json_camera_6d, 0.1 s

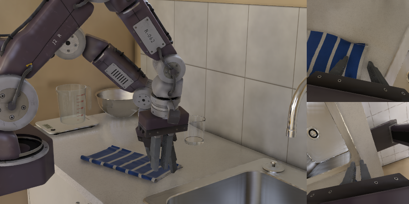R 15 155 1103, -7 91 41, -90 12 -42, 15. L 32 195 1366, 20 83 51, 80 16 -58, 62. Camera 575, 0 -96 -26
{"right": {"position": [0.015, 0.155, 1.103], "rotation": [0.428, 0.402, -0.809, -0.901, 0.117, -0.418], "gripper": 0.015}, "left": {"position": [0.032, 0.195, 1.366], "rotation": [0.561, -0.528, 0.637, 0.803, 0.158, -0.575], "gripper": 0.062}}

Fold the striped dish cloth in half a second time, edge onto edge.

{"right": {"position": [0.015, 0.155, 1.103], "rotation": [0.428, 0.403, -0.809, -0.901, 0.117, -0.418], "gripper": 0.015}, "left": {"position": [0.032, 0.204, 1.370], "rotation": [0.561, -0.528, 0.637, 0.803, 0.159, -0.575], "gripper": 0.055}}
